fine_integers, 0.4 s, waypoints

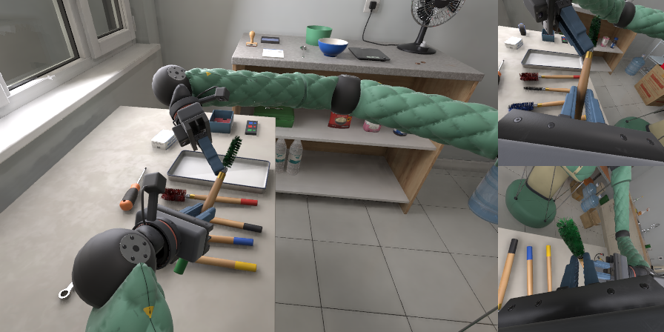R 817 -115 247, -64 57 -52, -15 57 81, 11. L 820 -34 200, -18 -89 -41, -98 19 0, 16. Camera 680 309 577, 14 -79 -59, -98 -20 4
81730,-11491,24672,5933,-22709,-10956,1061,82041,-3424,19957,13372,-16268,8619,1645

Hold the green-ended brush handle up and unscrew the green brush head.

81072,-10872,25403,15758,-25197,-4899,0,82091,-3531,19956,13486,-16260,8609,0
